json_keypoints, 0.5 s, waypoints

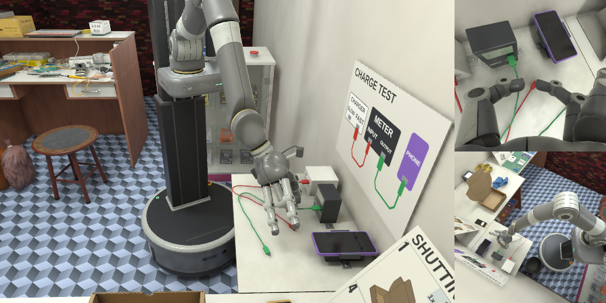R 761 66 73, 53 35 -77, 65 -75 10, 17, tips 0 -22 158, 30 124 157, 0 19 160, -30 124 157. Base. Camera 1256 -398 644, -77 37 -52, 44 90 0
{"arm": {"points": [697.5, 23.1, 165.5, 748.7, 79.6, 70.9, 773.1, 51.5, 74.7], "thumb": [0.0, -21.8, 157.9], "index": [30.3, 124.3, 157.3], "middle": [0.0, 18.9, 160.3], "ring": [-30.3, 123.8, 157.5]}, "base": [0.0, 0.0, 0.000]}

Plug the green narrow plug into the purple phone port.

{"arm": {"points": [691.0, -15.3, 157.7, 763.9, 2.8, 62.4, 769.3, -33.1, 66.7], "thumb": [0.0, -21.6, 157.8], "index": [30.3, 123.7, 157.9], "middle": [0.0, 18.9, 160.2]}}
